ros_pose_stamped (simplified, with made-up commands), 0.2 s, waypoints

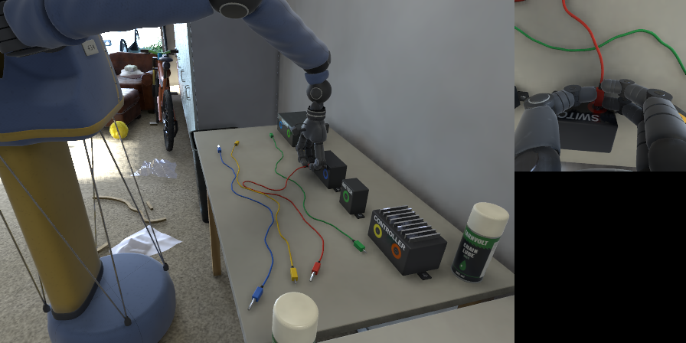R 844 -153 39, -3 -1 -100, -25 97 0, 5, tips 0 -16 158, 15 10 160, -15 13 160. Base. Camera 584 -1172 571, 7 88 -47, 100 -7 1
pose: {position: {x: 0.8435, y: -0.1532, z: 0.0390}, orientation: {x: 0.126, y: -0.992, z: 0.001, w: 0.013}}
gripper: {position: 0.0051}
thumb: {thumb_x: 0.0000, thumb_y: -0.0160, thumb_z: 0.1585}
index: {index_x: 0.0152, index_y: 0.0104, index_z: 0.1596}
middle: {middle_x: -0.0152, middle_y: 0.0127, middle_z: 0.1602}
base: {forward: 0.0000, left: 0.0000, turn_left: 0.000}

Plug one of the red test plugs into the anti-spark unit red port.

pose: {position: {x: 0.8525, y: -0.1506, z: 0.0393}, orientation: {x: 0.126, y: -0.992, z: 0.004, w: 0.011}}
gripper: {position: 0.0000}
thumb: {thumb_x: 0.0000, thumb_y: 0.0014, thumb_z: 0.1469}
index: {index_x: 0.0152, index_y: -0.0031, index_z: 0.1521}
middle: {middle_x: -0.0152, middle_y: -0.0030, middle_z: 0.1518}
base: {forward: 0.0001, left: 0.0000, turn_left: 0.000}
